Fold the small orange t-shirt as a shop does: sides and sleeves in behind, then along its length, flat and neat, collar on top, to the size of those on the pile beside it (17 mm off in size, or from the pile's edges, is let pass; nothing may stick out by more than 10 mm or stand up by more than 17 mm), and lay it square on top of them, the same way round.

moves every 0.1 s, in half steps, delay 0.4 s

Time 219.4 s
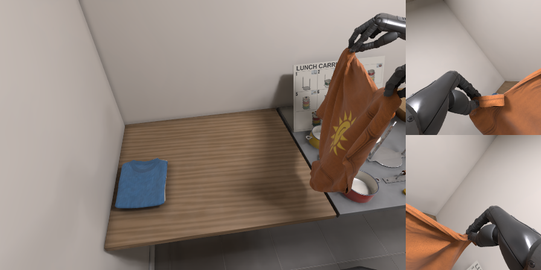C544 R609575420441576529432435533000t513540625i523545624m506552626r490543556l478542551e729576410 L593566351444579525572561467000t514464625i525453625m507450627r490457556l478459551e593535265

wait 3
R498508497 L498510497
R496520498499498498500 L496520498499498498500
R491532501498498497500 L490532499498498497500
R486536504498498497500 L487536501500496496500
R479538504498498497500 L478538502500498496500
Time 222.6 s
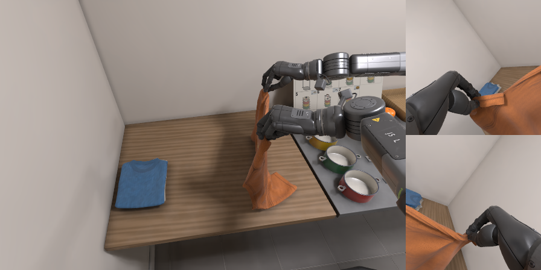C544 R553616434453585522423448536000t513540625i523545624m506552626r490543556l478542551e673585404 L537607364456588519581548465000t514464625i525453625m507450626r490457556l478459551e573564267

R503496498
hold
hold
hold
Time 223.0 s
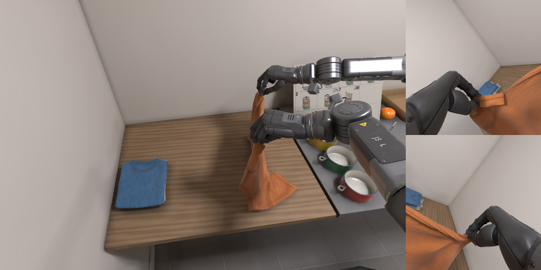C544 R550620434453585522423448536000t513540625i523545624m506552626r490543556l478542551e670587402 L534611365457588518581547465000t514464625i525453625m507450626r490457556l478459551e573566268

R503498498
R503498498499500498500
hold
hold
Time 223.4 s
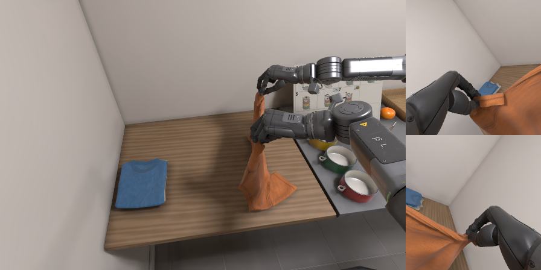C544 R550620434453585522423448536000t513540625i523545624m506552626r490543556l478542551e670587402 L534611365457588518581547465000t514464625i525453625m507450626r490457556l478459551e573566268

hold
hold
hold
hold
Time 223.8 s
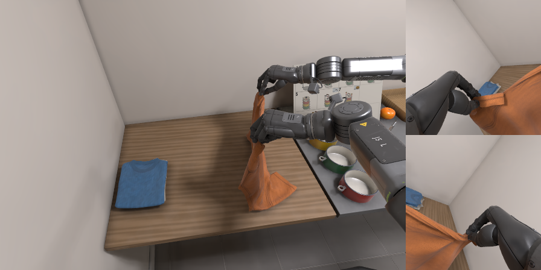C544 R550620434453586522422449536000t513540625i523545624m506552626r490543556l478542551e670586402 L534611365457588518581547465000t514464625i525453625m507450626r490457556l478459551e573566268

hold
hold
hold
R504496495 L502496496 B501500500
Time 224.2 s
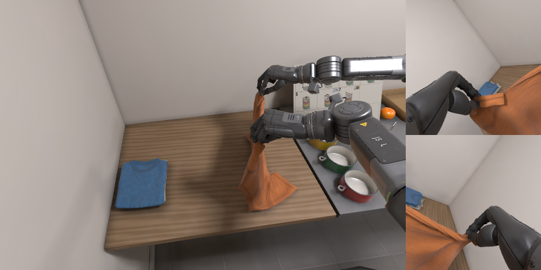C544 R550620434453586522422449536000t513540625i523545624m506552626r490543556l478542551e670586402 L534611365457588518581547465000t514464625i525453625m507450626r490457556l478459551e573566268

L503496493 B502501499
R506498494e500492500 L505496492 B502502498
R505498492e503496501 L506498491 B503502498
R505496490e506498501 L508498490 B504502498
R508496490e507500503 L510498489500498500500 B506503497
R508500490500498500500 L511500491 B506504496
R509498488 L513498487 B507504496
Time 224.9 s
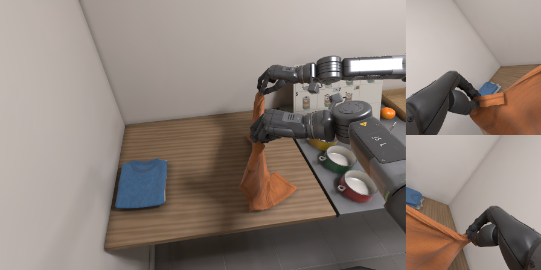C544 R551620435454586522422449537000t513540625i523545624m506552626r490543556l478542551e670586402 L534610365457588519581547465000t514464625i525453625m507450626r490457556l478459551e572566268

R510498486 L515498486500498500500 B507505496
R512496485500498500500 L518496484 B508505495
R511498484500496500500 L518498484500498500500e502490496 B509505494
R513498483 L519498481499496498500 B510506494
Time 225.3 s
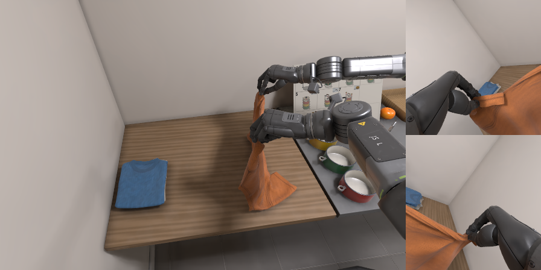C544 R550620435453586522423449537000t513540625i523545624m506552626r490543556l478542551e670585404 L534611365457588519581547465000t514464625i525453625m507450626r490457556l478459551e569566268

R514498484500496500500 L520498483 B511506494
R515498482 L521498480500496500500 B511507493
R513496480 L520498478 B511507493
R516496481500498500500 L522498479500496500500 B512508493
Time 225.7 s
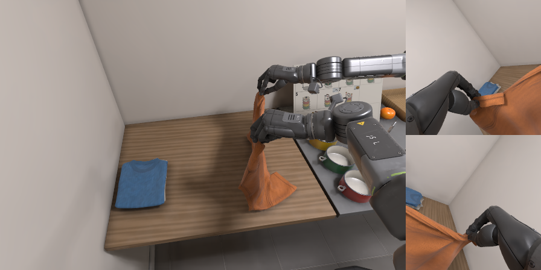C544 R551620434453586522423449537000t513540625i523545624m506552626r490543556l478542551e670585405 L534610365456588519581547465000t514464625i525453625m507450626r490457556l478459551e565565269

R517496478500496500500 L523496476 B513507493
R515498479500496500500 L524498478500496500500 B513507492
R518500480500496500500 L526498477 B514508492
R520498478500496500500 L529498478500496500500e502490496 B514509491
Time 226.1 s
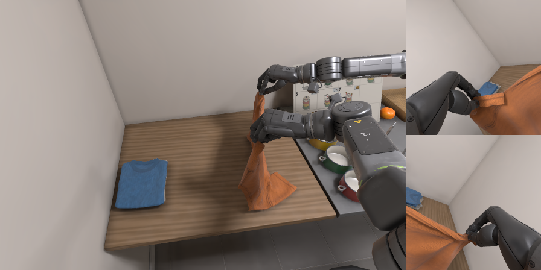C544 R551620435454586522423449537000t513540625i523545624m506552626r490543556l478542551e670585407 L534611365457588519581547465000t514464625i525453625m507450626r490457556l478459551e560563270

R519498477500496500500 L526496474e505486497 B514509491
R518496475500496500500 L526498474500496500500 B515509491
R518498475500496500500 L528498473500496500500 B515509492
R517498478500496500500 L526498474499496498500 B515509491
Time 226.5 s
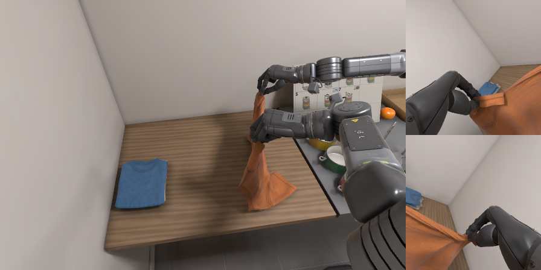C544 R551620435453586522423449537000t513540625i523545624m506552626r490543556l478542551e671586410 L534611365457588519581547465000t514464625i525453625m507450626r490457556l478459551e553563273

R519498477502496499500 L526498474499496498500 B515509491
R521496477500496500500 L528496473500496500500 B516509491
R520496476500496500500 L531498474500496500500 B516509491
R519498477500496500500e518496503 L528498473500496500500 B515509491
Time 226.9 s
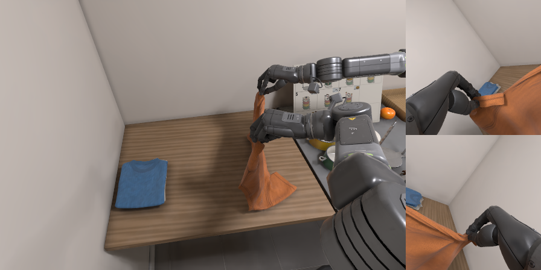C544 R550620435453586522423448537000t513540625i523545624m506552626r490543556l478542551e671586412 L534611365457588519581547465000t514464625i525453625m507450626r490457556l478459551e546561276

R519498477500496500500e520492502 L528498473500496500500 B515509491
R519496474500494500500 L528498473500494500500 B515509491
R518498475 L529498475 B515509491
R519500477500496500500 L527500476500496500500 B515509491
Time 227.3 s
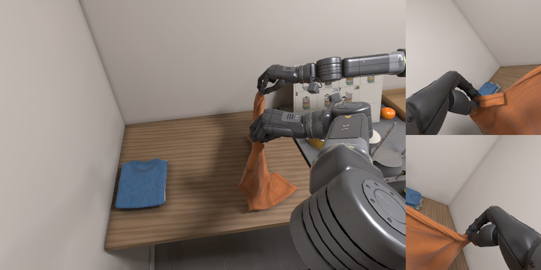C544 R550620435453586522423448537000t513540625i523545624m506552626r490543556l478542551e671587414 L534610365457588519581547465000t514464625i525453625m507450626r490457556l478459551e538560279

R517498478500496500500 L526498474500496500500e507490503 B515508491
R517498478 L525498475500496500500e509486504 B514508491
R517496478500496500500 L527498476500496500500e508490505 B514508492
R520496478500496500500 L527496476500496500500 B514508492
